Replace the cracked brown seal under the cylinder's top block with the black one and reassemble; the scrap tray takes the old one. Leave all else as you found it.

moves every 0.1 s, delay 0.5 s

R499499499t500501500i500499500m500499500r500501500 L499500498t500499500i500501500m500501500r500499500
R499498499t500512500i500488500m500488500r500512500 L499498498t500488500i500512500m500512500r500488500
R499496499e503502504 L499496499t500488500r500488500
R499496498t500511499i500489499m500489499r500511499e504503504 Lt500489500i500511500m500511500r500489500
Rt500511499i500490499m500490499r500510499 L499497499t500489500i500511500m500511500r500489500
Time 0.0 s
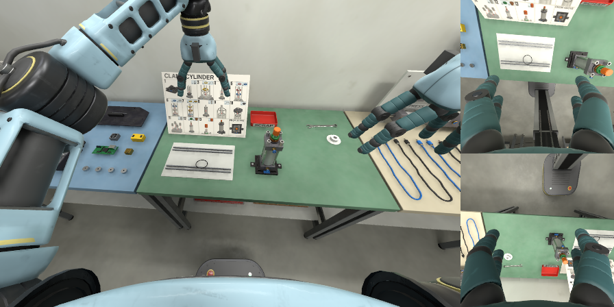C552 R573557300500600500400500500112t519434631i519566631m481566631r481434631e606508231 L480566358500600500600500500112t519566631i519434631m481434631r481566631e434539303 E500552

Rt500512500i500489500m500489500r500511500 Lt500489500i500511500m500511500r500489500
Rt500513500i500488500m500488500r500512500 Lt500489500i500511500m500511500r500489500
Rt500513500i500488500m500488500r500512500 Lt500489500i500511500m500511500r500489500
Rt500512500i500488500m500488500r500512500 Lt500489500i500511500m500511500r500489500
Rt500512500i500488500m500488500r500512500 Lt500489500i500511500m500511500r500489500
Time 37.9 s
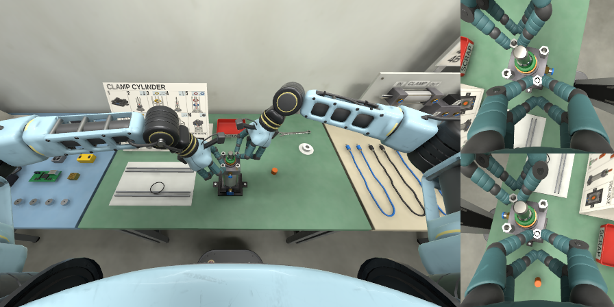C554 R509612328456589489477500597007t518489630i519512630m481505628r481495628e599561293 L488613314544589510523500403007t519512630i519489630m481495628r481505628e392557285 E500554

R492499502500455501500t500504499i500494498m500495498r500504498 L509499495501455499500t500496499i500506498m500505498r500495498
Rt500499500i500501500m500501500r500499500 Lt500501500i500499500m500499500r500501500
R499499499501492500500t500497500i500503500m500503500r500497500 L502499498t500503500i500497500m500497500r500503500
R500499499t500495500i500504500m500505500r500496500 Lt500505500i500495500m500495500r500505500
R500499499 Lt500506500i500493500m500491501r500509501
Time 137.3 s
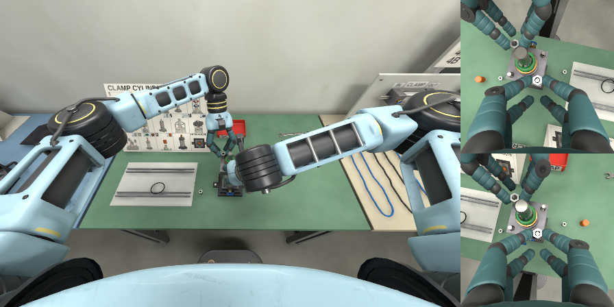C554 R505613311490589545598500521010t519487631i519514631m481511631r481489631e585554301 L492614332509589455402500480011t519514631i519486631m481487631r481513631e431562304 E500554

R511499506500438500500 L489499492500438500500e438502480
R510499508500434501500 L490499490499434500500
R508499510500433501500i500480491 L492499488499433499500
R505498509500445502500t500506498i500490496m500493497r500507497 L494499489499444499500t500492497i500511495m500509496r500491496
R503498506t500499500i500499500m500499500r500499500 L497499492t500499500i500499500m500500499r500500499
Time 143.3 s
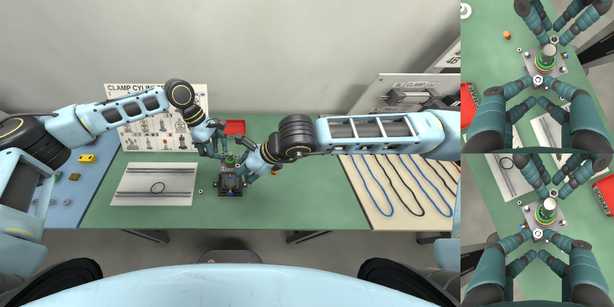C554 R509613313461590521548500588016t519485630i519517631m481510629r481490629e604551289 L489614330539589478452499412015t518517630i519485630m481491628r481509628e406563296 E500554

Rt500504500i500495500m500496500r500504500 Lt500495500i500504500m500503500r500497500
Rt499500500i500499500m500499500r500501500 Lt500496498i500506498m500506498r500494498
Rt500504498i500492497m500492497r500508497 Lt500491495i500514494m500514493r500486493
Rt500510495i500483492m500484492r500516492 Lt500486493i500521489m500521489r500479489
Rt500516492i500475487m500477487r500523487 Lt500485493i500522489m500518490r500482490
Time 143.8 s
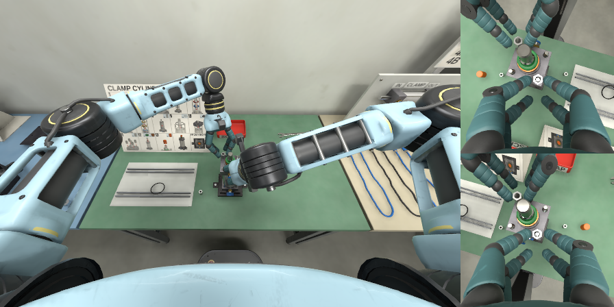C555 R506613311488589543597500526016t519485631i519517631m481515631r481485631e586551300 L492614332511589455403500475015t518516631i519485631m481486631r481514631e429562304 E500554

R502499500500488500500t500514493i500477488m500482490r500518490 L498499498500488500500t500485493m500517490r500483490
R506499501499468500500t500514494 L494499497500468501500i500522489
R510499503499449500500 L490499494500449501500
R511499505500438500500 L489499492500438500500e436502479
R510499508500434501500 L490499490500434500500
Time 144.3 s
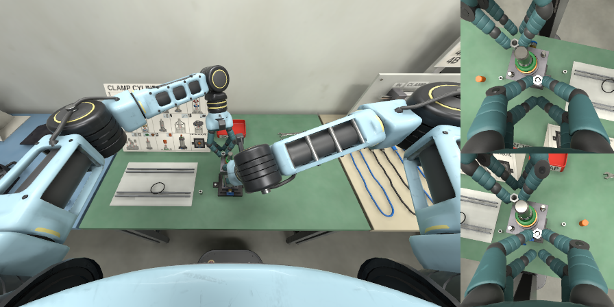C554 R505613311491589545598500521008t519488630i519513630m481506628r481493628e584551301 L492614332509589455402500480008t518513630i519489630m481494628r481506628e431562304 E500554

R508499510500433501500 L492499488500433499500
R505499509501445502500t500507497i500488495m500491496r500509496 L494499488499445499500t500492497i500511495m500509496r500491496
R503499506501466502500t500499500i500499500m500500499r500500499e506500494 L497498492499466499500t500499500i500499500m500499500r500499500
Rt500497500i500502500m500502500r500498500 Lt500502500i500498500m500498500r500502500
Rt500496500i500504500m500504500r500496500 Lt500504500i500497500m500496500r500504500
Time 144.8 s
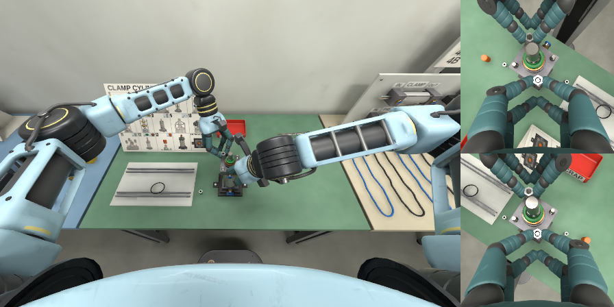C554 R507613311473590535578499562007t519489629i519512630m481505628r481495628e597550294 L490614331527590465422499438007t518512630i519489630m481495628r481505628e417563301 E500554

R500499499t500496500m500504500r500496500 Lt500504500i500497500m500497500r500504500
Lm500497500
Ri500502500m500507501r500493501 Li500497500m500494501r500506501
Rt500498501i500502500m500507502r500493502 Lt501501501i500497501m500493502r500507502
R499499498500504500500t500498501m500507502r500493502 L500500499500504500500t501502500i500497500m500493502r500507502
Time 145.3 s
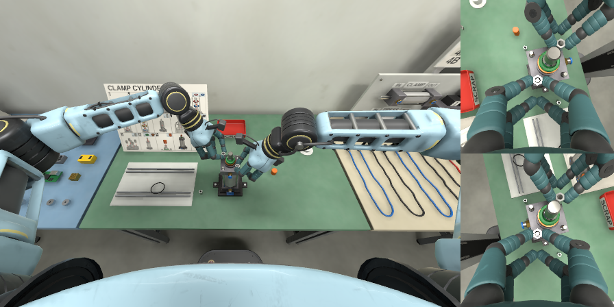C554 R509613314456589510522500597011t519487630i519514631m481507628r481493628e606551287 L488613328543589490477500403011t518514630i519487630m481492629r481506629e400562292 E500554

R498500495500522500500m500505502r500495502 L502500503500521500500r500506501
R496500491500541500500 L504500507500542500500t500501500i500498500m500497501r500504501
R494500489500556500500i500501501 L507500509500557499500m500498501
R492499489501563500500t500499500 L509500509500563499500
R490499491501566501500 L511499507500565499500e568496526
